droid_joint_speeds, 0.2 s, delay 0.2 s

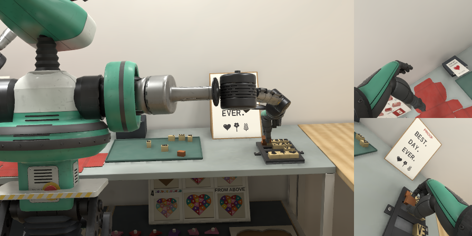R joints 87 108 -93 84 133 -30 -50, 431 -661 57, 24 -4 -97, 97 0 24, 10, tips 15 30 124, 15 66 125, 6 44 63, -10 43 56, -22 42 51. L joints 115 15 -55 73 58 -108 46, 587 50 401, 0 0 -100, -100 0 0, 96, tips 15 12 123, 21 -106 124, 4 -106 125, -13 -107 122, -28 -104 102. Torso joints 185. Base. Camera -1196 -367 551, 97 2 -25, 1 -100 -4

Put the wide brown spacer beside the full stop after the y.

[0.00, 0.00, 0.00, 0.00, 0.01, 0.00, -0.01, 1.00, 0.000, 0.000, 0.000, 0.000, 0.000, 0.000, 0.000, 0.000, 0.000, 0.000, 0.000, 0.000, 0.000, 0.000, 0.000, 0.00, 0.00, 0.00, 0.00, 0.00, 0.00, 0.00, 0.00, 0.000, 0.000, 0.000, 0.000, 0.000, 0.000, 0.000, 0.000, 0.000, 0.000, 0.000, 0.000, 0.000, 0.000, 0.000, 0.000, 0.000, 0.000, 0.00]
